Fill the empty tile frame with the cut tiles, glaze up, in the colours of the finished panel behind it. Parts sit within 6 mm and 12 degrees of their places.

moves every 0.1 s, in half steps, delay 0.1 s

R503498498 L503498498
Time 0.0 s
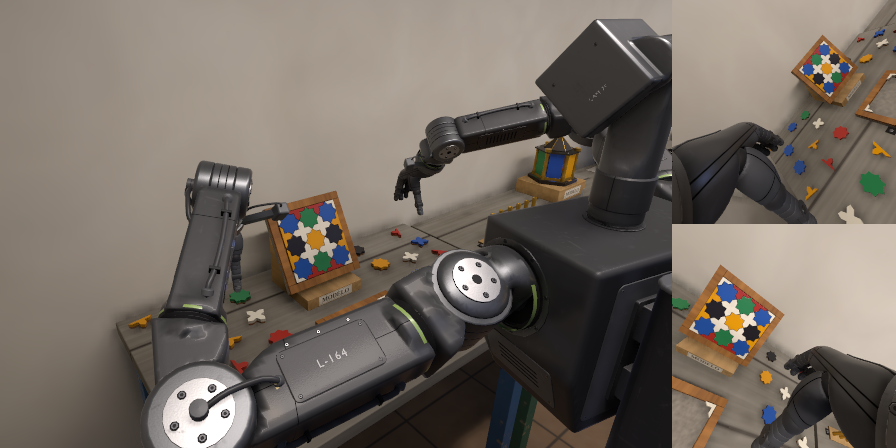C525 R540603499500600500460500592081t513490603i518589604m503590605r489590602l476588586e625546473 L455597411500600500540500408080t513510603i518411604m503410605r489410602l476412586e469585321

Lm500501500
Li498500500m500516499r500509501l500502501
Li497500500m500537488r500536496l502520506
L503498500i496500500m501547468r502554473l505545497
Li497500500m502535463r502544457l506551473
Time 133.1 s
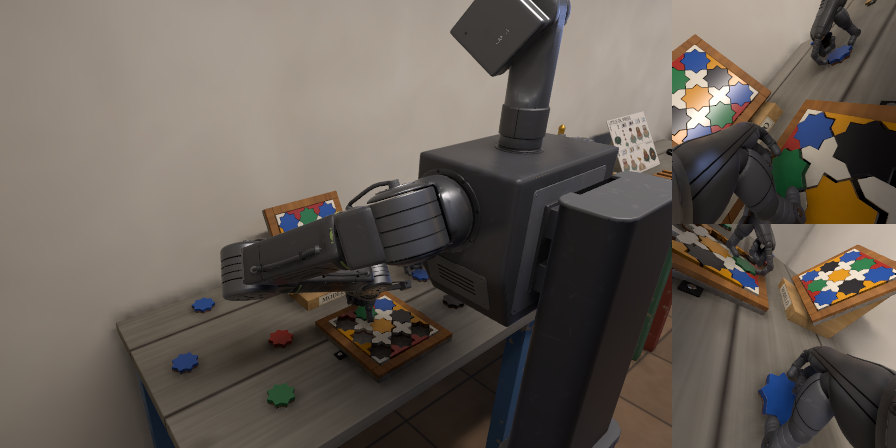C525 R559674535500600500400500497035t513506593i513572594m505536562r491534555l482533549e637584518 L516670482503600504524503403028t513488591i513434592m506462553r492465547l482465543e460602417

Rt500503498i500497497 Lt500494499i501506498r500499500
Rt500506497i500495497 Lt500498500i500502500
Ri500495498 Lt500501500i500499500r500501500
Rt500504499i500495500 Lt499502500i500498500r500501500
Rt500501500i500499500 Lt500503500i500497500
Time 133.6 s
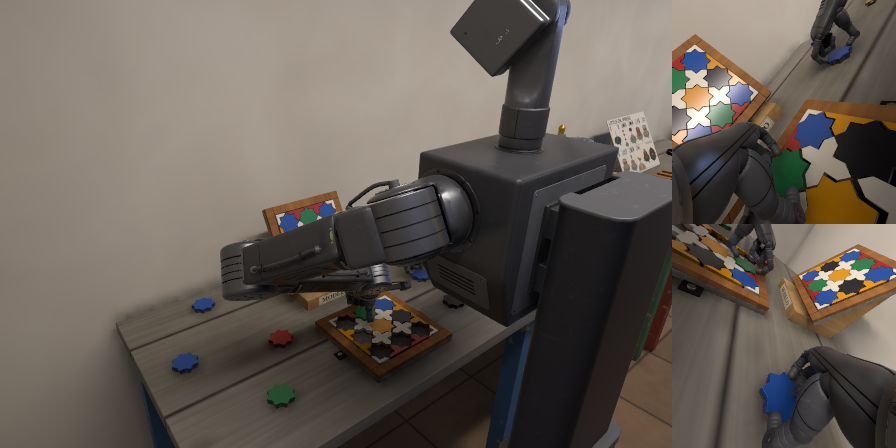C525 R559674535500600500400500497028t513511591i513568591m505536562r491534555l482533549e637584518 L516670482503600504524503403028t513489591i513434592m506462553r492465547l482465543e460602417

Rt500504500i500497500 Lt500503501i500497500
Rt500505499i500496499m501500498r500500498l500500499 Lt500503501
Rm501500497l500500498
R500496497t501505499i501495499r500500497 L500498497t500503501
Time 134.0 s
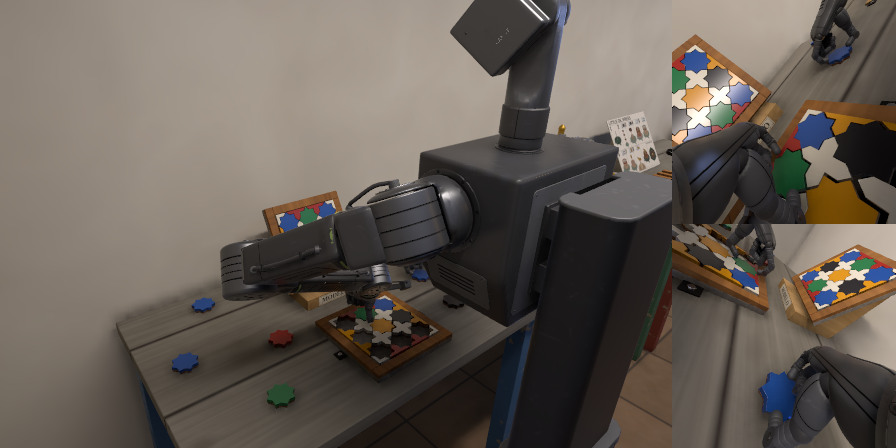C525 R559674535500600500400500497027t513512591i513567591m505536562r491534555l482533549e637584518 L516669482503600504524503403032t512491592i513430592m506462553r492465547l482465543e460602417

R500486497t501506499i501494499m500500497l500500498 L500488497e496488505
R499472496m500500497r500500498l500500498 L498474497
R497458482500494500500t500507499i501493498r500500498 L485466496500498500500t501500500m500500501r500500501l500501501
R494450465500486500500i501492498m500500497r500500498l501501498 L465466493500496500500t500499499m500501504l500500502
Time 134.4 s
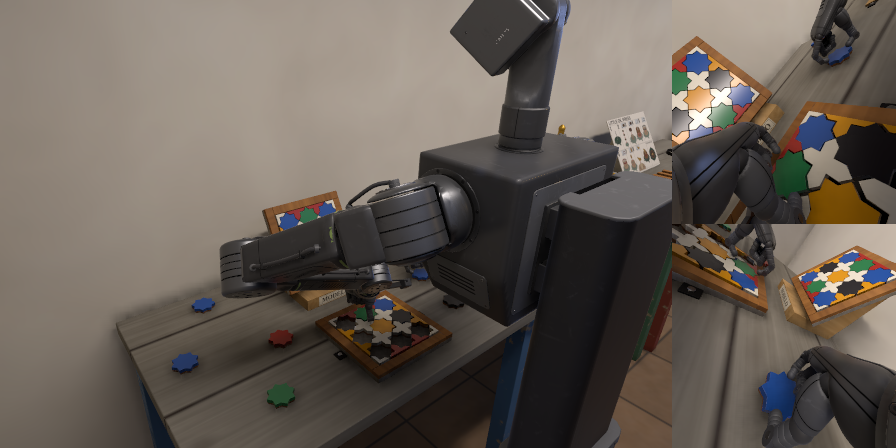C525 R559672535500600500400500497027t514512591i513567592m506536558r492534552l482533547e638583518 L516668482503600504524503403034t512493593i513430592m506462553r492465547l482465543e460600418

R489450438500474500500 L438476493500494500500t500498499m500502506r500501505l500501503
R484454415500464500500t500508498m500500498r500500498l500501498 L412488492500492500500m500501506r500501504l501502504
R481468393500456500500e495490504 L388494493498490501500m500500505l501502504e464460447
R478484379500450500500m500501498r500501498l500500498e483498510 L374498494498488501500r500500502l500500502e465456446
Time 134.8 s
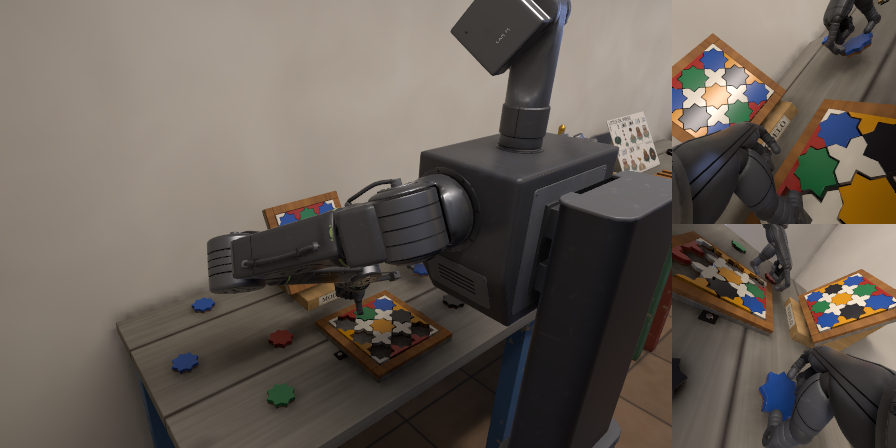C525 R558664526500600500401500485027t513512591i513567592m506537555r492534550l482534545e641580517 L507664482503600503527503404032t513492592i513430592m506464559r492466551l482466546e455596413

R477494371500446500500 L366498497498486501500l500500501
R479498367500444500500 L364498501498486501500m499500501r500500502l500500502
R479498367500444500500 L364498504498486501500
R479498367499444498500r500501499l500501500 L363498506498486501500m500500501r500500502
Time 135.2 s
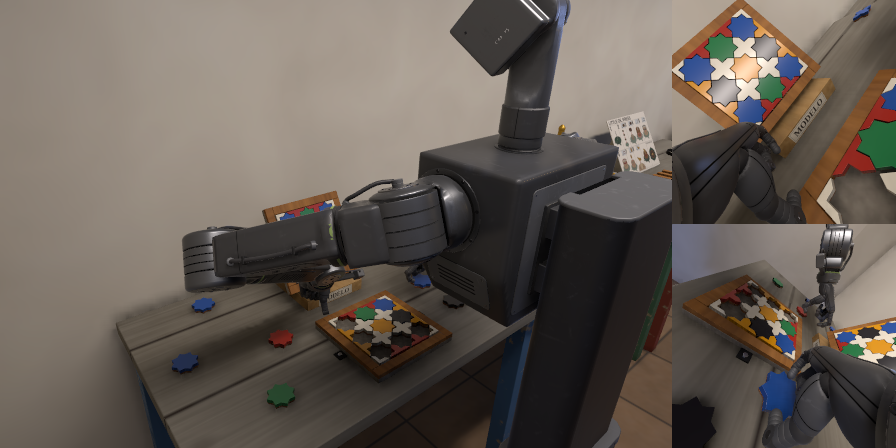C525 R554662506500600501410500456027t513513591i513568592m506537553r492535548l482534543e637580519 L485664482502600502534501406032t513491592i513430592m505463562r492466553l482467549e450589404

R477500368497444500500 L366498510498486501500e489470481
R478500369497446500500 L365498512500486503500e491470492
R483500379498450501500 L366498517500486503500e495474506
R485498392500454500500 L367498521500486503500
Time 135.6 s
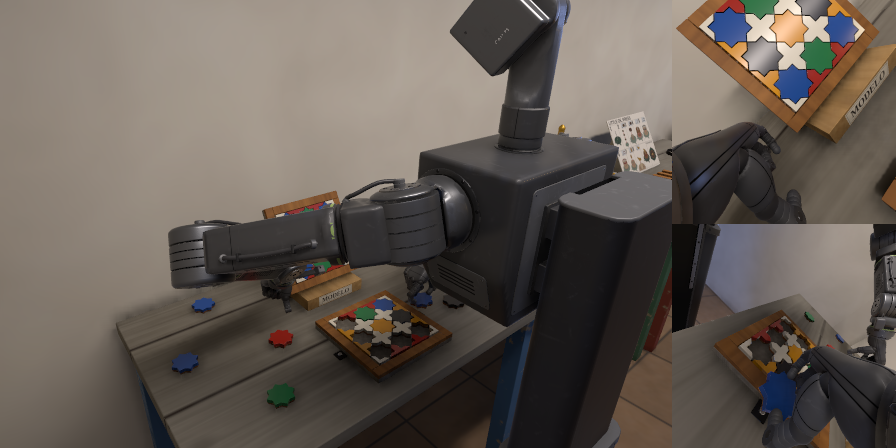C525 R550662484500600500429501430027t513513591i513568592m506537553r492536547l482535543e627584522 L462664484502600501541500409032t513491592i513430592m505463562r492466555l482467550e447584399

R488502417500464500500 L367496526500486500500
R491504440500474500500 L369496527498486501500
R496508464 L369496532500486503500
R499508478498492501500 L373498534500486503500
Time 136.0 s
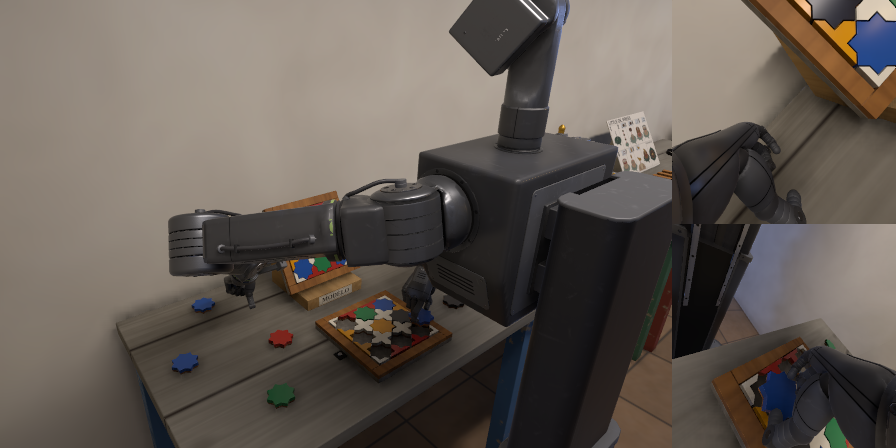C525 R547663468500600501448501415027t513513591i513568592m506537553r492536547l482535543e615589523 L437664488502600500549500413032t513491592i513430592m505463562r492466555l482467550e448580404

L382496535500488503500
R502504496 L396496534500490503500
L421498528500492503500
R502500499 L445506520500494503500
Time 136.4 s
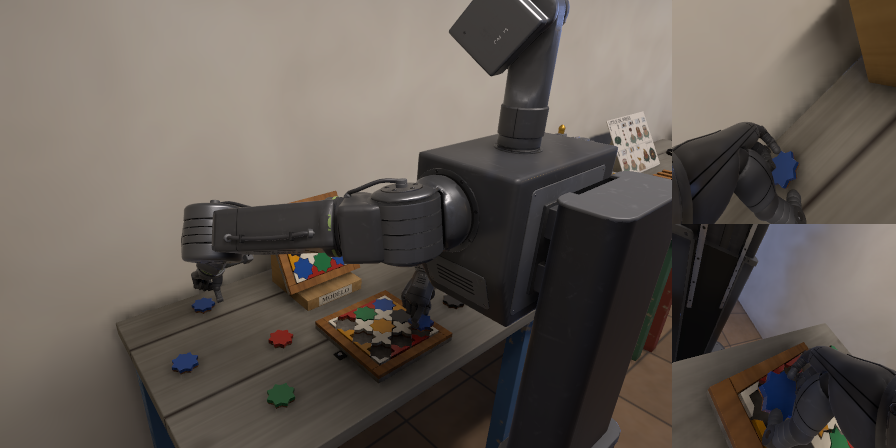C525 R547664466500600500450500414027t513513591i513568592m506537553r492536547l482535543e614590523 L419664494501600500555499416032t513491592i513430592m505463562r492466555l482467550e450581412

L469510513
L486510505501498502500
L496506501501498502500
hold
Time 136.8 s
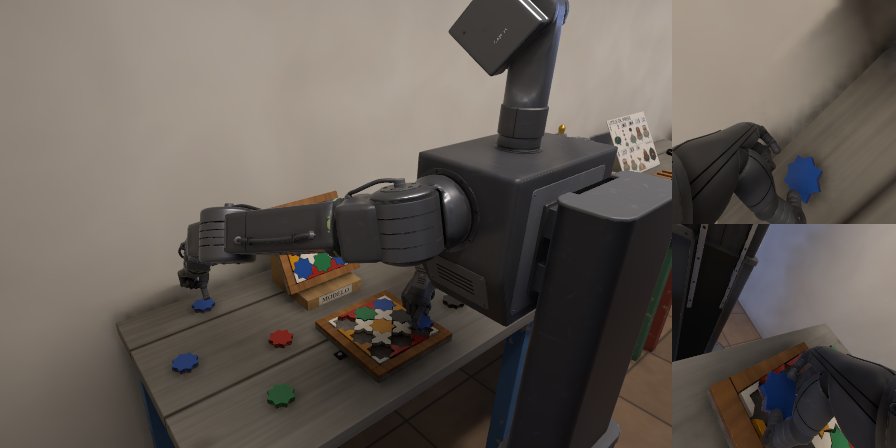C525 R547664466500600500450500414027t513513591i513568592m506537553r492536547l482535543e614590523 L411665497501600500557500418032t513491592i513430592m505463562r492466555l482467550e454585418

hold
hold
hold
hold
L506498498
